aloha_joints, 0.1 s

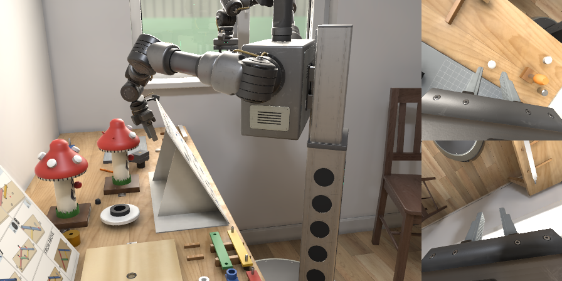R joints -9 134 18 118 -71 40 -151, 379 -456 313, 0 0 -100, 96 29 0, 33. L joints 101 -9 -125 60 -47 43 -137, 565 -63 68, -22 -26 -94, -78 63 0, 36. Torso joints 627. Camera -170 1272 518, 33 -90 -30, -94 -34 -1
[1.761, -0.165, -2.189, 1.045, -0.817, 0.753, -2.395, 0.33, -0.152, 2.331, 0.310, 2.065, -1.233, 0.691, -2.632, 0.30, 0.627]

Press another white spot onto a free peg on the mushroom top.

[1.762, -0.162, -2.187, 1.049, -0.816, 0.749, -2.394, 0.33, -0.152, 2.331, 0.310, 2.065, -1.233, 0.691, -2.633, 0.30, 0.627]
